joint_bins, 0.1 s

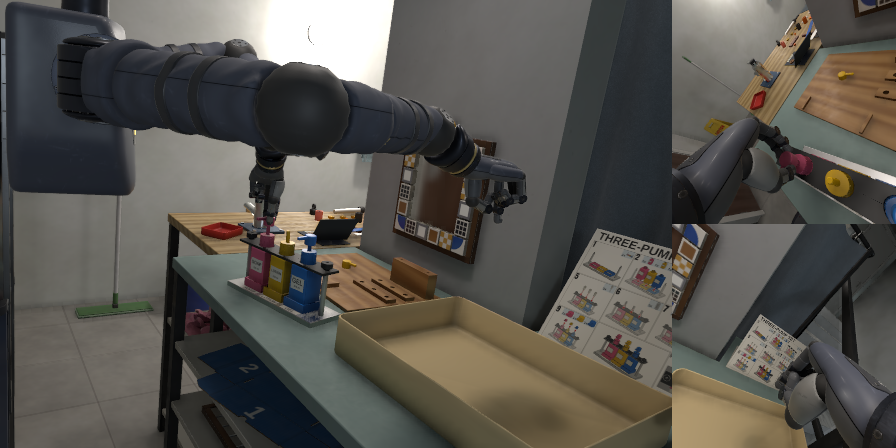R joints 90 62 -93 96 41 -41 59, 688 -331 297, 43 1 -90, 90 -1 43, 0, tips 21 44 80, 18 47 124, 6 44 75, -10 40 66, -22 39 60. L joints 105 16 -118 112 87 -98 164, 437 114 180, -3 -1 -100, -32 -95 2, 16, tips 16 -32 124, 24 -64 125, 6 -63 124, -10 -43 56, -22 -41 51. Torso joints 792. Base. Camera 38 -1027 456, 43 87 -22, 90 -42 12

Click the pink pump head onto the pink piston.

128 128 128 128 128 128 128 0 128 128 128 128 128 128 128 128 128 128 128 128 128 128 128 126 128 127 127 127 129 128 1 128 127 127 128 128 128 128 129 128 128 128 128 128 128 128 128 128 128 128
